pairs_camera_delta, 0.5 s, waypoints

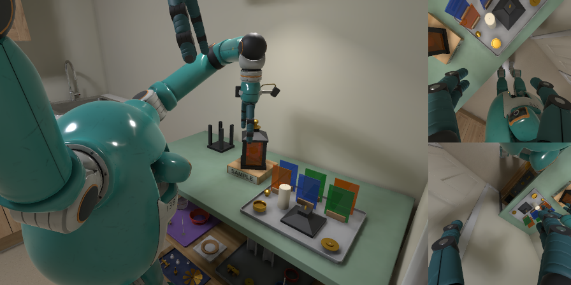R -31 -145 379, 25 90 37, 2 -38 92, 126, tips 0 -75 146, 12 74 147, -12 74 147. L 103 -37 742, 0 92 38, -7 38 -92, 109, tips 0 64 146, 12 -62 147, -12 -62 147. Base. Camera 561, 0 -92 -38

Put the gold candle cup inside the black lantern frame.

R: position x=+0 y=+0 z=+0 | L: position x=+28 y=+103 z=+50 rotation rx=+0.1 ry=+6.3 rz=+2.9 grip=-29 thumb thumb_x=+0 thumb_y=-12 thumb_z=+0 index index_x=+0 index_y=+17 index_z=+0 middle middle_x=+0 middle_y=+17 middle_z=+0 | base forward=+0 left=+0 turn_left=+0.0
